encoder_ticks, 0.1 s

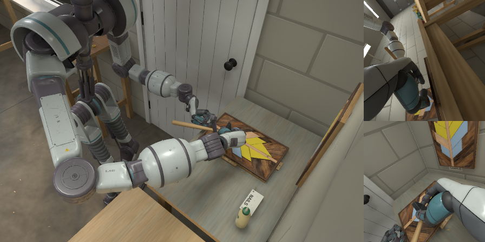R joints 73 42 -79 96 101 -35 33, 666 35 1026, -39 69 -61, 91 40 -13, 15, tips 33 40 153, 32 76 154, 7 74 154. L joints -9 18 -2 114 107 -31 -167, 558 171 907, 100 -5 -7, 4 98 -19, 6, tips 24 -39 134, 27 -77 135, 9 -54 93. Torso joints 557. Base. Camera 787 -750 1897, -27 63 -73, 90 43 3
2880,2525,1153,3136,3194,1645,2428,15,33,40,153,32,76,154,7,74,154,1947,2247,2029,3342,3260,1700,146,6,24,-39,134,27,-77,135,9,-54,93,557,0,0,2048

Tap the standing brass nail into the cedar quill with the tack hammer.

2940,2540,1091,3166,3056,1635,2557,0,35,73,139,31,61,149,7,60,147,1947,2248,2029,3342,3259,1701,147,6,24,-39,134,27,-77,135,9,-54,92,557,0,0,2048
